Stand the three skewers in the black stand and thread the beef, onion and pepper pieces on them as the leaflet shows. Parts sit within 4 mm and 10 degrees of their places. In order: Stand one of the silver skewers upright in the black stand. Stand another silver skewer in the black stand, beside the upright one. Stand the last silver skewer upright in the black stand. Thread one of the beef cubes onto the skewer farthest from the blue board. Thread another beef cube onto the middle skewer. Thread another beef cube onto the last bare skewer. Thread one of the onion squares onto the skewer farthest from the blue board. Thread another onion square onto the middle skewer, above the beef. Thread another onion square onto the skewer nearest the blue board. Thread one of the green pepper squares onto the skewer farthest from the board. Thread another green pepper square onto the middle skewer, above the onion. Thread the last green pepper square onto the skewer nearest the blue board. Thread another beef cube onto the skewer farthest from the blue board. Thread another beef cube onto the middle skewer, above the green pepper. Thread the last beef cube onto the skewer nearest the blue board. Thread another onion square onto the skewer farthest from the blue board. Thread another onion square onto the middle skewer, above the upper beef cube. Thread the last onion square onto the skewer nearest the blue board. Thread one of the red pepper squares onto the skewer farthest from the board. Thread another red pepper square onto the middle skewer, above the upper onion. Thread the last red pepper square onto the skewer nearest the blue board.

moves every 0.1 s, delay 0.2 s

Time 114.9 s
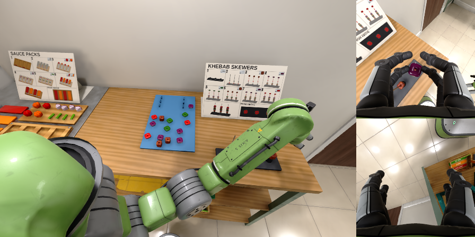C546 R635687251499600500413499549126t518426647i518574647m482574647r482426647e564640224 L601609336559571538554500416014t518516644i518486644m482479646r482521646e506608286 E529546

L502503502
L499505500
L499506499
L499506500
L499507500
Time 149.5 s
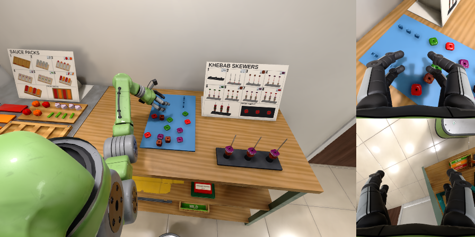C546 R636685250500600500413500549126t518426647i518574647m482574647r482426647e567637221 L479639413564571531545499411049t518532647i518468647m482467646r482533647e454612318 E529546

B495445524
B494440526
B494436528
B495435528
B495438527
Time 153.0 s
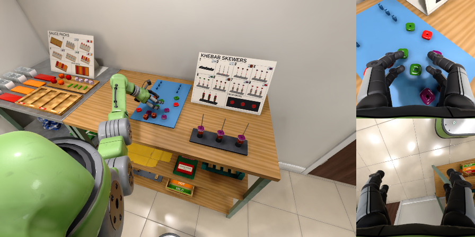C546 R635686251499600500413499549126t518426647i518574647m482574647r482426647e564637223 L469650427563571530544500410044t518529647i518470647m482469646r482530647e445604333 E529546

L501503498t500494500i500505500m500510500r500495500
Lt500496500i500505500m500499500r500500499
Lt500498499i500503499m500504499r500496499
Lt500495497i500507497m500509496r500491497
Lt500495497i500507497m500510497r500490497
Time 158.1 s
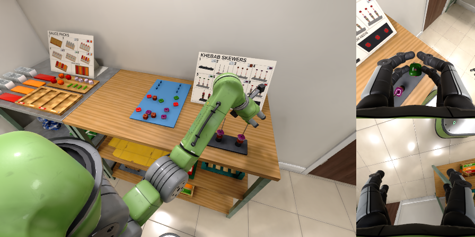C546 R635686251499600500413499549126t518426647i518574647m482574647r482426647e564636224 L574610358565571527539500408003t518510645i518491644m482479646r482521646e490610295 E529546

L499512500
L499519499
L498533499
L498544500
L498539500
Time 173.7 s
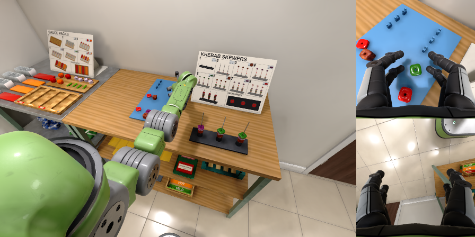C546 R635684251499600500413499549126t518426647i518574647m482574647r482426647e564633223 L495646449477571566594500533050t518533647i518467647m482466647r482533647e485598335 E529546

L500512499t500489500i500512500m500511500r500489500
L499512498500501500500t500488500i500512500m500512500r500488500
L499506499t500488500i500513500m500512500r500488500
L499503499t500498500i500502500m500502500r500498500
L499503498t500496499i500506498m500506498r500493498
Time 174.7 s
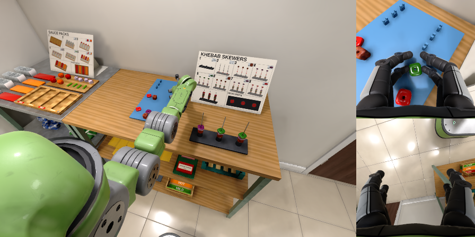C546 R635684251499600500413499549126t518426647i518574647m482574647r482426647e564633223 L496650450478570567595500532010t518515645i518488644m482479646r482521646e485599335 E529546

L499493498
Re501504501 L500484495500502500500e500497501
Re501503501 L502477489500506500500e495509489
L505472477500513500500
L507470465500520500500
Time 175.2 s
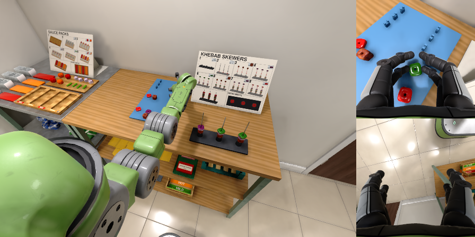C546 R635684251499600500413499549126t518426647i518574647m482574647r482426647e564634223 L496644448480571568596500528009t518514645i518489644m482479646r482521646e484601331 E529546

L509469458500525500500
L510470458500528500500
L510473460500529500500
L510476461499529500500
L510477462499529500500
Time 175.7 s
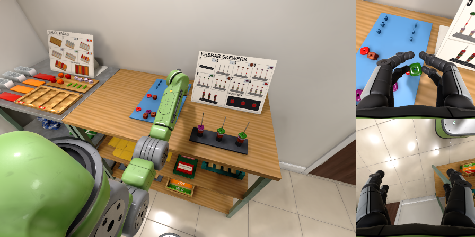C546 R635684251499600500413499549126t518426647i518574647m482574647r482426647e564634223 L502629428511570571599500484009t518514645i518489644m482479646r482521646e475612314 E529546

L510477462499529500500
Re500499500 L509479462499529500500e488500493
L509479462499530499500
L510480461499530499500
L511480460499529500500
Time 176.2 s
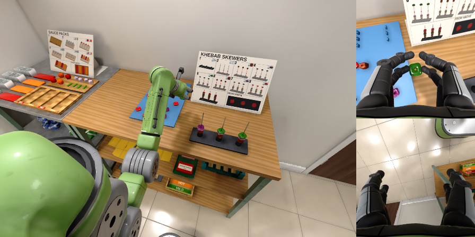C546 R635684251499600500413499549126t518426647i518574647m482574647r482426647e564634223 L508618408544570556578501438008t518514645i518489644m482479646r482521646e469613307 E529546

L512482458499529500500
L513482456499530500500
L514484453499529500500
L514486451499527500500
L513490456499520500500
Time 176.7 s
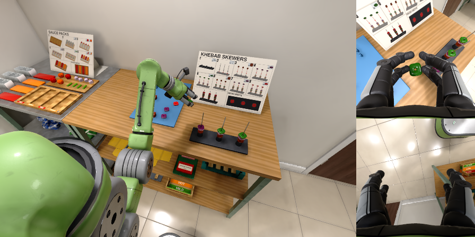C546 R635684251499600500413499549126t518426647i518574647m482574647r482426647e564634223 L516609384565571528538501407008t518514645i518489644m482479646r482521646e466607304 E529546

L510494465499511500500
L506498479
L502499491
hold
L499500500499501499500
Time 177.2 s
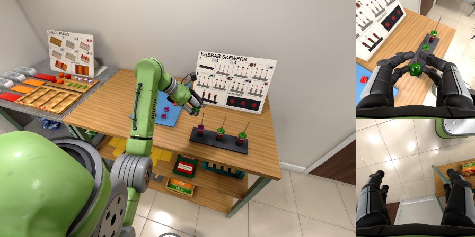C546 R635684251499600500413499549126t518426647i518574647m482574647r482426647e564634224 L520606370569571515520501402008t518514645i518489644m482479646r482521646e466606298 E529546

hold
hold
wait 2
L500500499
hold
hold
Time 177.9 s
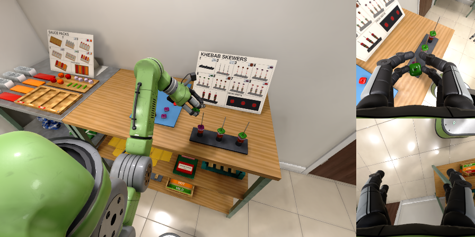C546 R635684251499600500413499549126t518426647i518574647m482574647r482426647e564634223 L520606369570570514519500402008t518514645i518489644m482479646r482521646e466606298 E529546

L499499499
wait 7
L509499501
Re500499500 L518499503e509505511
Re500498500 L520500504e510508513
L515502503
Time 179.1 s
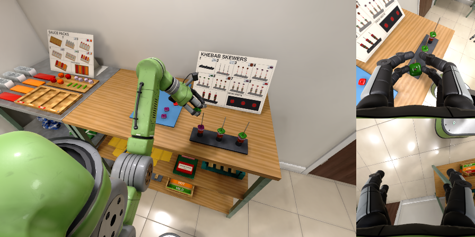C546 R635684251500600500413499549126t518426647i518574647m482574647r482426647e564633224 L524606370570570513519500402008t518514645i518489644m482479646r482521646e468606300 E529546

L509503501
L504504500
L501505499
L500506499
L499507499
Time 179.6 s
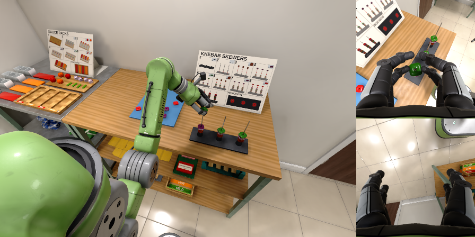C546 R635683251499600500413499549126t518426647i518574647m482574647r482426647e564632223 L529608371570570514519500402008t518514645i518489644m482479646r482521646e470608302 E529546

L499508499
L499512499
L499520499
L499534499
L500543499
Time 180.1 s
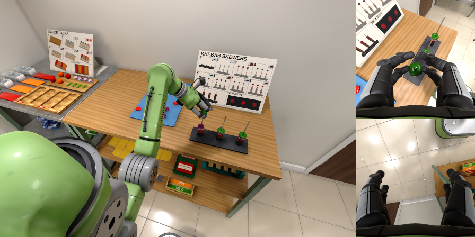C546 R635683251499600500413499549126t518426647i518574647m482574647r482426647e564632223 L529614371570570514519500402008t518514645i518489644m482479646r482521646e469612300 E529546

L500539499
L499526499
L499515499
L499510499
L499505499
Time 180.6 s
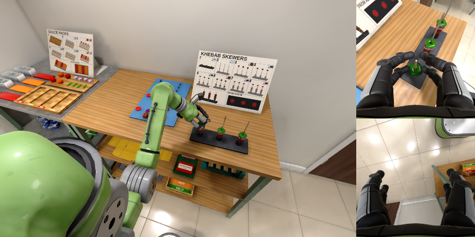C546 R635683251499600500413499549126t518426647i518574647m482574647r482426647e564632223 L529631371570570514519500402008t518514645i518489644m482479646r482521646e468620295 E529546

L499502499
hold
L500500500
hold
hold
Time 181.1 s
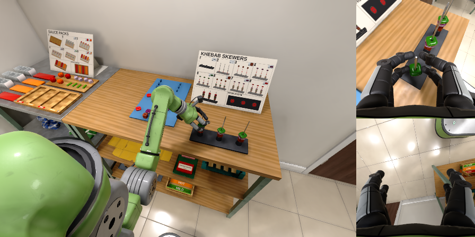C546 R635683251499600500413499549126t518426647i518574647m482574647r482426647e564632223 L529633371570570514519500402008t518514645i518489644m482479646r482521646e468621295 E529546

L499499499
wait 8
Lt500504501i500496501m500505499r500495499
Lt500510502i500488502m500497500r500503500
L499497499t500515502i500482502m500492500r500508500
L499488499t500512501i500484502m500491500r500509500
L497477499
L485468497t500503500e497488507
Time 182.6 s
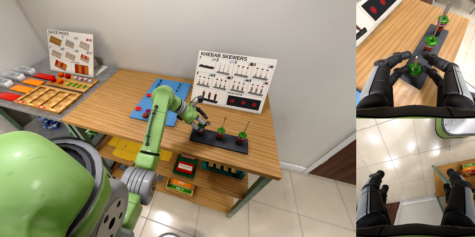C546 R635683251499600500413499549126t518426647i518574647m482574647r482426647e564632223 L529632371570570514519500402032t518525647i518477646m482475646r482525646e468620295 E529546

L470466495500499501500m500499500e492487504
Re501501500 L456474502500492500500
L448487512500486500500
L446501519499481500500
L446507522499479500500
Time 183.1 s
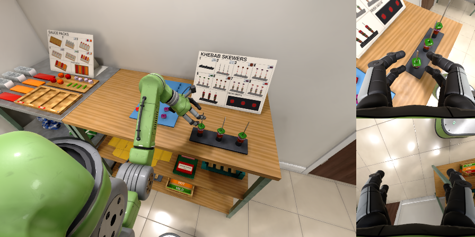C546 R635684251499600500413499549126t518426647i518574647m482574647r482426647e564633223 L515618372568570519527501404044t518530647i518470647m482470646r482530646e464616295 E529546

L448514524500477500500
L450517525500475501500
L451520525500475501500
L451521525500475501500
L452523525501475500500
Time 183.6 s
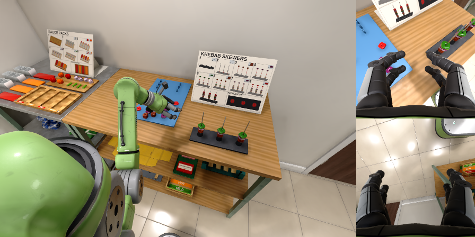C546 R635684251499600500413499549126t518426647i518574647m482574647r482426647e564633223 L488624385556571543562499421044t518530647i518470647m482470646r482530646e458620292 E529546

L453523526501476500500
L454525525501478501500
L457524524501481501500
L464522519501487501500
L473517514501493501500
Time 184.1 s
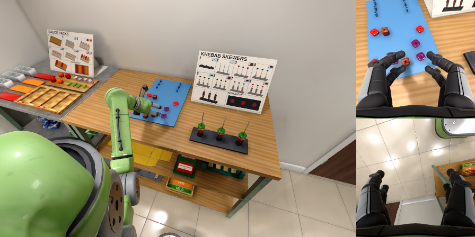C546 R635684251499600500413499549126t518426647i518574647m482574647r482426647e564633223 L464636399534571562588499452044t518530647i518470647m482470646r482530646e455625293 E529546

L485509507
L495503502
hold
L500500499500499500500
hold
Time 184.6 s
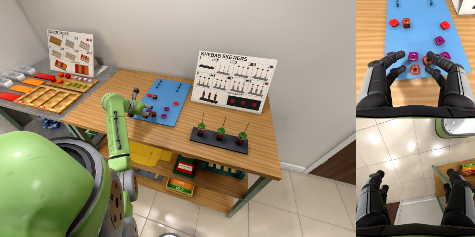C546 R635684251499600500413499549126t518426647i518574647m482574647r482426647e564633223 L454642405528571565592500460044t518530647i518470647m482470646r482530646e454626294 E529546

hold
hold
hold
L499508499500495500500t500494500i500506500m500505500r500495500
L499516499500491500500t500489500i500511500m500511500r500489500
L500516499t500488500i500512500m500511500r500488500
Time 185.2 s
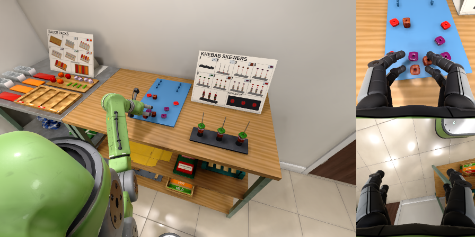C546 R635684251499600500413499549126t518426647i518574647m482574647r482426647e564633223 L454642405527571565592500462044t518530647i518470647m482470646r482530646e454626294 E529546

L500510499t500488500i500513500m500512500r500488500
Re500499500 L499505499t500498499i500503499m500502499r500498499e501506499
L499502499t500497499i500506498m500506498r500494498
L500501500500499500500t500498498i500505497m500507497r500493497
L500500499t500495499i500506498m500509498r500491498
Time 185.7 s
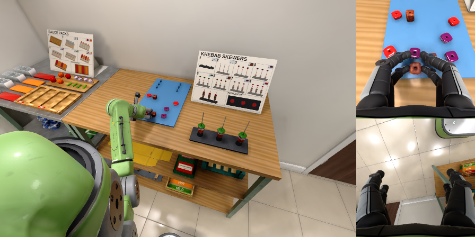C546 R635683251499600500413499549126t518426647i518574647m482574647r482426647e564632223 L454648405523571567595500468016t518516646i518484646m482480647r482520647e455629292 E529546

Lt500497499r500491498
L500499499m500508498r500492498
L500496499
L500491499
L501482499500501500500
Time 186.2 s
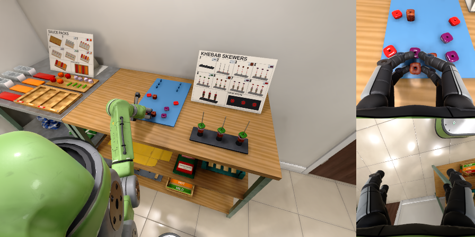C546 R635683251499600500413499549126t518426647i518574647m482574647r482426647e564632223 L454648405522571567595500469006t518512645i518490644m482481646r482518646e455629292 E529546

L505473497
L515463492500503500500
L526457487500505500500
L536456483500506500500
L542460480500506500500
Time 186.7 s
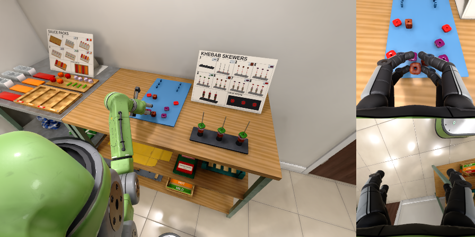C546 R635683251499600500413499549126t518426647i518574647m482574647r482426647e564632223 L458635403524571566594500466006t518512645i518490644m482481646r482518646e456624293 E529546

L545465478500507500500
L548469477500508500500
L550474476500508500500
L551477476499508499500
L552480476499508499500
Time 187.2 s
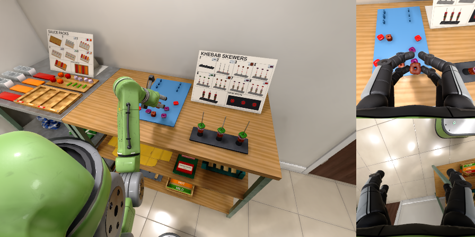C546 R635683251499600500413499549126t518426647i518574647m482574647r482426647e564632223 L481616392531570564590501456006t518512645i518490644m482481646r482518646e462618290 E529546

L553482475500509499500
L554485474500509500500
L554487474500508500500
L555489474499508499500
L554491474499508499500
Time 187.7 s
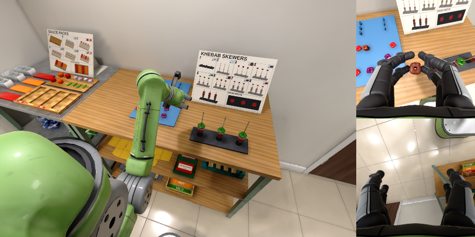C546 R635683251499600500413499549126t518426647i518574647m482574647r482426647e564632224 L509607379539571559583501444006t518512645i518490644m482481646r482518646e469614288 E529546

L553493475500508499500
L554495474500508499500
L554496474500507500500
L554498474500507500500
L553500475500507499500
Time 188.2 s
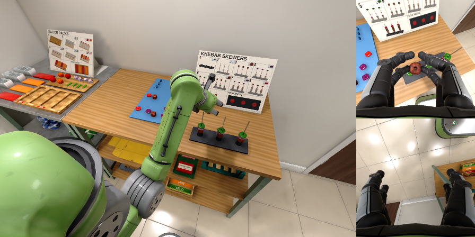C546 R635683251499600500413499549126t518426647i518574647m482574647r482426647e564632223 L538604366547571553574500433006t518512645i518490644m482481646r482518646e477611286 E529546

L550502476500506499500
L542502479
L532502484
L517501491
hold
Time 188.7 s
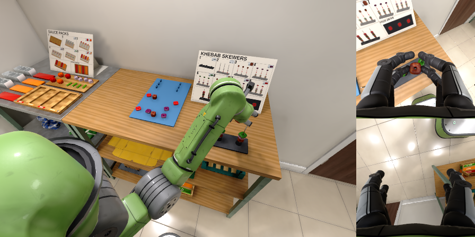C546 R635683251499600500413499549126t518426647i518574647m482574647r482426647e564632223 L564605354551571548568501427006t518512645i518490644m482481646r482518646e487609286 E529546

hold
hold
hold
hold
L498500500
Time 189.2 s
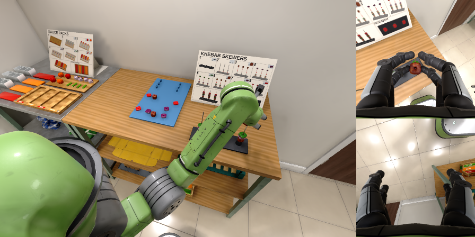C546 R635683251499600500413499549126t518426647i518574647m482574647r482426647e564632223 L567605352552571548568500427006t518512645i518490644m482481646r482518646e488609285 E529546

L498500500
hold
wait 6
L506499506
L512499511
L514500513
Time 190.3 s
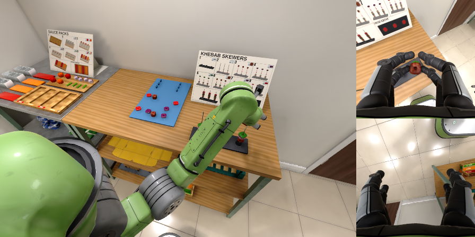C546 R635683251499600500413499549126t518426647i518574647m482574647r482426647e564632224 L568605353552571548568500427006t518512645i518490644m482481646r482518646e488609286 E529546

L511501511
L506502507
L502504502
L500505500
L499506499
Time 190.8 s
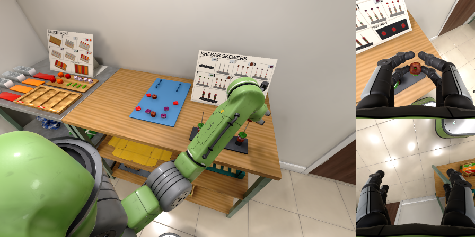C546 R634683251499600500413499549126t518426647i518574647m482574647r482426647e564632223 L573606358551571548568500427006t518512645i518490644m482481646r482518646e492607289 E529546

L498507500
L498508500
L499512500
L499519499
L499531499
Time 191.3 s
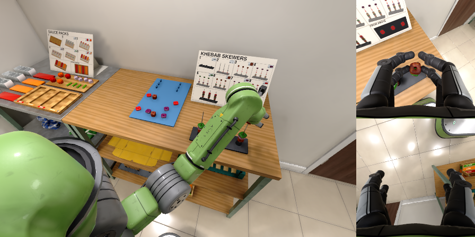C546 R635683251499600500413499549126t518426647i518574647m482574647r482426647e564632223 L573611358551571548568500427006t518512645i518490644m482481646r482518646e491610288 E529546

L498540499
L498536500
L498525500
L499514499
L499507499
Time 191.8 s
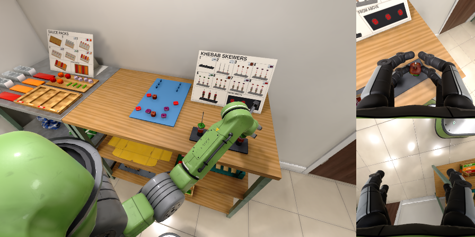C546 R635683251499600500413499549126t518426647i518574647m482574647r482426647e564632223 L574628358552571548568500427006t518512645i518490644m482481646r482518646e487618285 E529546

hold
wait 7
L498500500
Lt500504501i500495501m500503499r500497499
Lt500512502i500486502m500495500r500506500e503504503
L499497499t500517502i500480502m500489500r500511500
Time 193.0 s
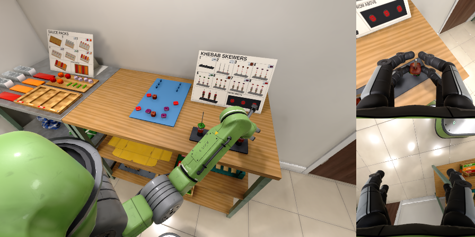C546 R635683251499600500413499549126t518426647i518574647m482574647r482426647e564632223 L573630358552571548568500427007t518513645i518490644m482481646r482519646e486619285 E529546

L499487499t500514501i500483502m500488500r500512500
L498475499t500508500i500490501
L492462494m500496500r500504500
L484455492500498500500
L472459505500495500500e499486505
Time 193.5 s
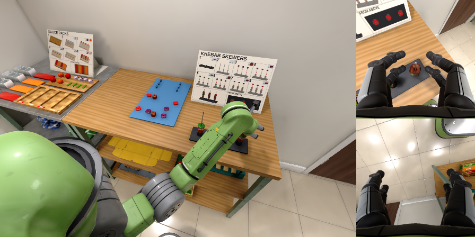C546 R635683251499600500413499549126t518426647i518574647m482574647r482426647e564632223 L572621357552571548568500427044t518530646i518470647m482469647r482531647e487616286 E529546

L462470522500493500500e496490511
L456484536499491500500e492494514
L455495542499490500500
L456503543500489500500
L457506542501489500500
